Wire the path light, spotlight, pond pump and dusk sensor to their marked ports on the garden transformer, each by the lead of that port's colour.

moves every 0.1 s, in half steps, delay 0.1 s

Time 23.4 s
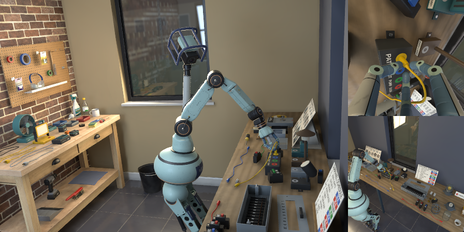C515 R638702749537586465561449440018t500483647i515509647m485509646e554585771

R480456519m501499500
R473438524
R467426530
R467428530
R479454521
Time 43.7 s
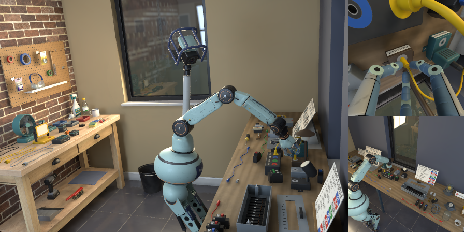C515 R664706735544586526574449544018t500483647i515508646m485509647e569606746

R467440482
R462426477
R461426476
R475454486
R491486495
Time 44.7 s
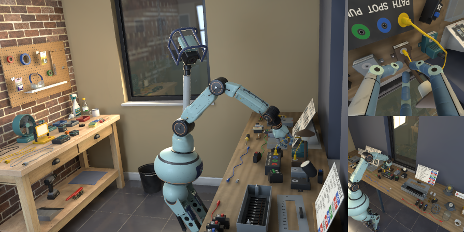C515 R650687731544586528578448536017t500483647i514509646m485508647e555591748

R410460544534544512500
R409462557541552513500
R418472569544554515500
R434480578548552517500
R446488585548550520500
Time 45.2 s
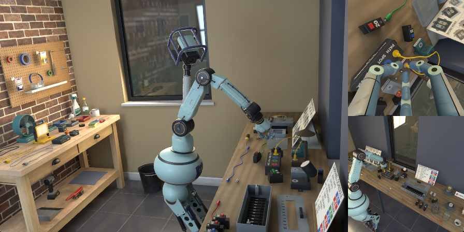C515 R628678748549579537587456478017t500483647i514509646m485508647e537576757

R455494589550550521500
R463498592551548524500
R468500592552546526500
R469502593552546526500
R471502594551544528500
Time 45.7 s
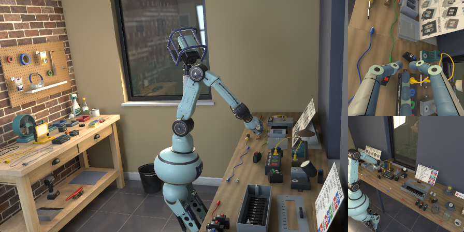C515 R618677773552570548569498428017t500483647i514509646m485508647e528571765

R470502595550542530500
R469508593550540534500
R468518594549538539500
R472536587545536543500
R475556575541536546500
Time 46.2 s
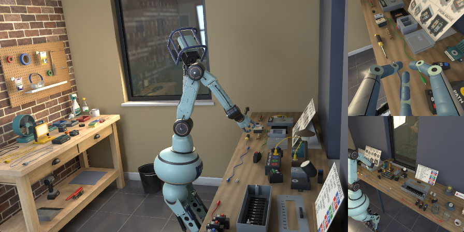C515 R610682798550564558529551419017t500483647i514509646m485508647e528571769

R479576559537536548500
R483590543533536552500
R488604530527536554500
R491608520521534548500
R492590514512524532500
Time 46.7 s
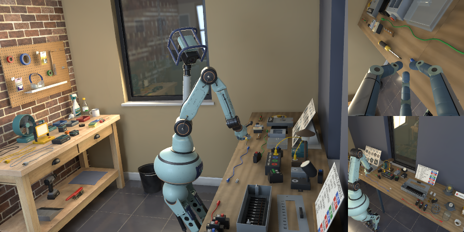C515 R605707810540568562473573437017t500483647i514509646m485508647e551582770

R495564509505512516500
R495534504502504508500
R497510501501500503500
hold
hold
R518512505500486500500
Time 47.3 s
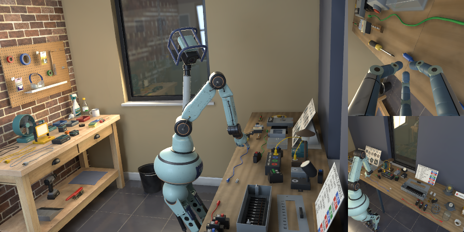C515 R604716811538569561463572441017t500483647i514509646m485508647e559588770

R531524510500474500500
R525528512498480499500
R511524513
R503520511
R502514505
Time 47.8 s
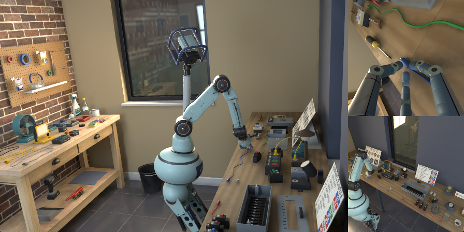C515 R609722814530570565472572436017t500483647i514509646m485508647e566595771

R502510501
R502508501
R500504500
hold
Ri501501501m500502501
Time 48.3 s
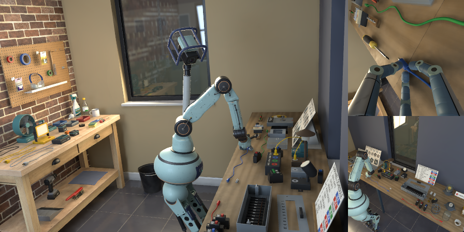C515 R609724814530570565472572436016t500483647i514507646m486507646e567596771

hold
Ri491495499m509496500
Ri485492491m516493491
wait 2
R500500500i490499495m510499495
Ri490500495m510500495
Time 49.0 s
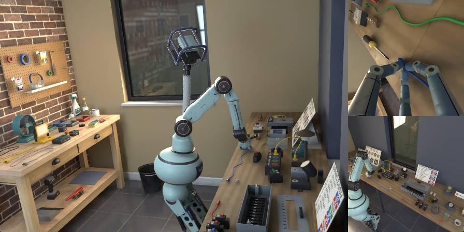C515 R609724814530570565472572436008t500483647i509502643m491502644e567596771

hold
hold
Rm509500496
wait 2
R497468494
R494436483502502501500
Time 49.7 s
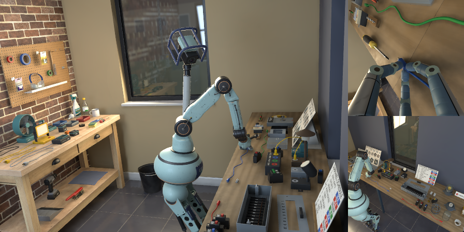C515 R609723814530570565472572436008t500484647i509503643m491503644e565594771

R482412458511512501500
R469408432522522505500
R460418407535532515500
R456432393545536522500
R457428387539532520500
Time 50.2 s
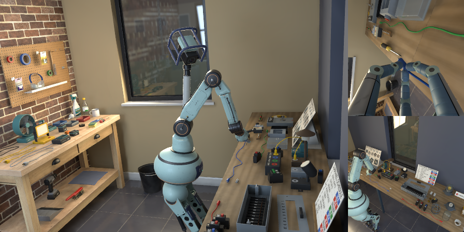C515 R602700798539558571456580459008t500484647i509503643m491503644e547582759

R460416386528522511500
R463406393514514503500
R465400394503510499500
R467400395496512500500
R467400395491514500500
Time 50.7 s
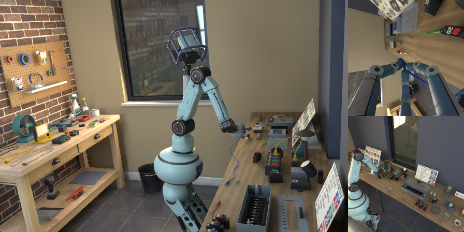C515 R592675768549548572446582481008t500484647i509503643m491503644e524571757

R466402397484514500500
R464398396477514501500
R463398397474514502500
R463398397476518503500
R461398396484522505500
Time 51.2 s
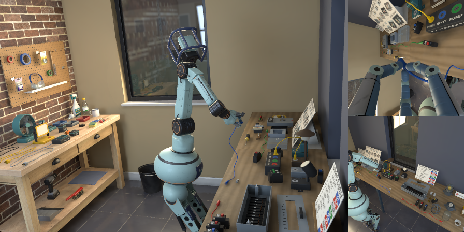C515 R582649740558560555443578475008t500484647i509503643m491503644e509566772

R460398398490526506500
R459400400495530504500
R458400402500534500500
R462406408500534496500
R467406415498532492500
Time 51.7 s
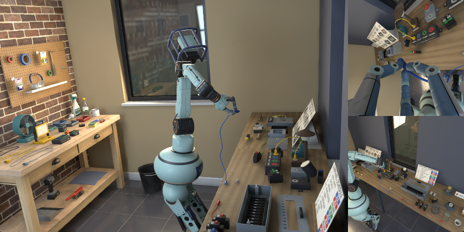C515 R571622712568565534435575487008t500484647i509503643m491503644e508566774

R474410435490524492500
R483412452485514494500
R491416470485506498500
R495424484487502499500
R498426492
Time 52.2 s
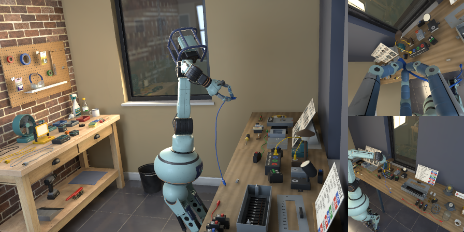C515 R566598698575564517437577489008t500484647i509503643m491503644e509566774

R500430496
R510448490496500495500
R520468484494498490500
R535480478498498483500
R546486471503498479500
